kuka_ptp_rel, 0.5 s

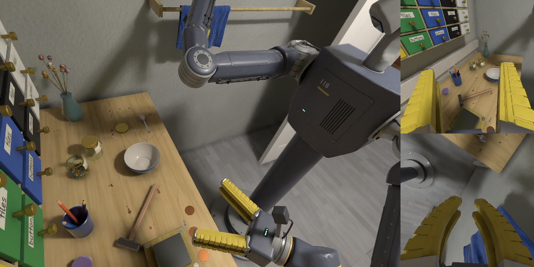R joints 89 0 60 125 20 148 154, 337 -552 401, 7 -10 -99, 36 -93 12, 24. L joints 37 37 -26 116 -115 48 -30, 635 106 370, 54 -84 -7, -84 -53 -4, 110. Camera 805 235 824, -42 -54 -73, -87 48 15

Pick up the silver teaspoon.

R: PTP_REL {A1 -7.14, A2 -5.00, A3 4.84, A4 -12.30, A5 3.30, A6 -0.18, A7 -0.32}
R: GRIP(21.7)
